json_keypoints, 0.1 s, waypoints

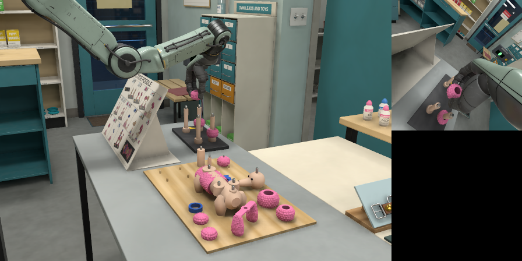R 657 203 984, 0 -1 -100, -15 99 -1, 35, tips 19 26 149, 31 81 150, 8 81 149, -14 52 67. Camera 206 -1209 1327, 29 90 -32, 95 -30 0
{"arm": {"points": [656.8, 204.1, 1103.6, 660.9, 175.8, 983.8, 652.4, 230.5, 983.4], "thumb": [18.6, 26.2, 148.6], "index": [31.0, 80.7, 150.2], "middle": [7.7, 80.7, 149.3], "ring": [-13.5, 52.0, 67.3]}}

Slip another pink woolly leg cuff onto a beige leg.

{"arm": {"points": [652.0, 237.3, 1104.9, 656.3, 216.9, 984.9, 648.3, 257.9, 984.9], "thumb": [20.7, 44.3, 144.7], "index": [29.5, 70.0, 147.4], "middle": [7.4, 73.4, 146.6], "ring": [-13.5, 52.1, 67.3]}}
